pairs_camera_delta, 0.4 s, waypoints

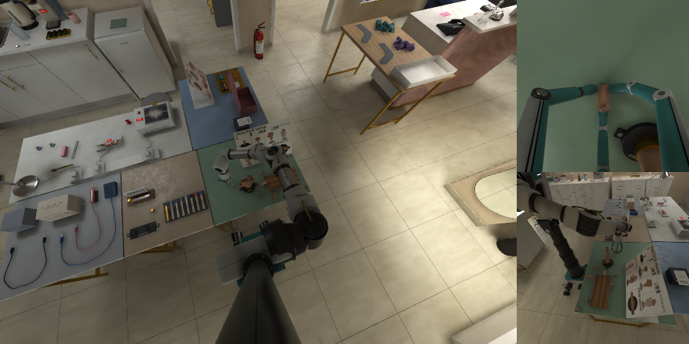R -223 73 1286, 0 40 92, 97 -21 9, 20, tips 0 -15 199, 15 9 199, -15 9 199. Base. Camera 1240, 0 -40 -92

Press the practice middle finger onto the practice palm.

position x=+0 y=+0 z=+0 grip=-20 thumb thumb_x=+0 thumb_y=+8 thumb_z=-2 index index_x=-8 index_y=-5 index_z=-3 middle middle_x=+9 middle_y=-5 middle_z=-3 | base forward=+0 left=+0 turn_left=+0.0
